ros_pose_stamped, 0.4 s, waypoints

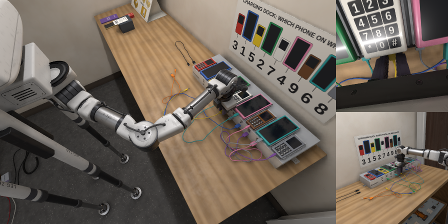R 819 -245 33, 10 0 -100, 0 -100 0, 15. Base. Camera 458 -583 737, 15 55 -82, 89 -44 -13
pose: {position: {x: 0.8186, y: -0.2454, z: 0.0331}, orientation: {x: -0.999, y: -0.002, z: -0.050, w: 0.000}}
gripper: {position: 0.0149}
base: {forward: 0.0000, left: 0.0000, turn_left: 0.000}

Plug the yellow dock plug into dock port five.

pose: {position: {x: 0.8343, y: -0.2456, z: 0.0329}, orientation: {x: -0.999, y: -0.002, z: -0.048, w: -0.004}}
gripper: {position: 0.0076}
